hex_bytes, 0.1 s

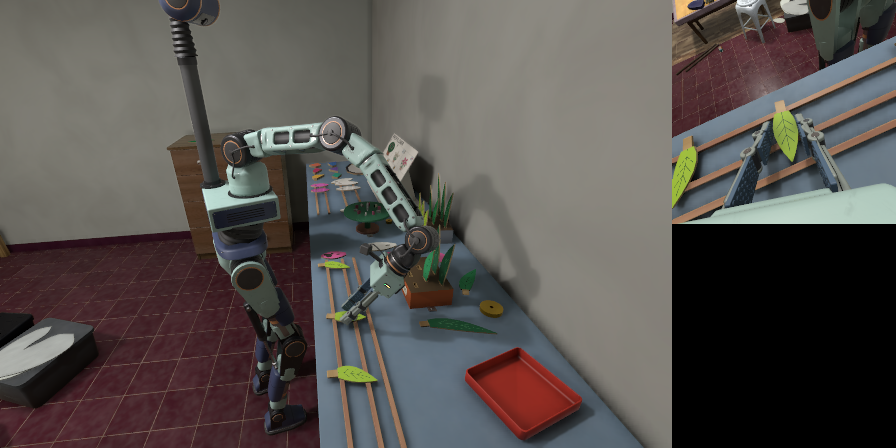R 9 607 722, -63 77 5, 9 1 100, 40. Base. Camera 1460, -2 43 90, 100 4 0

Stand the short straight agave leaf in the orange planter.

82A8047CC800800800C0A800800800
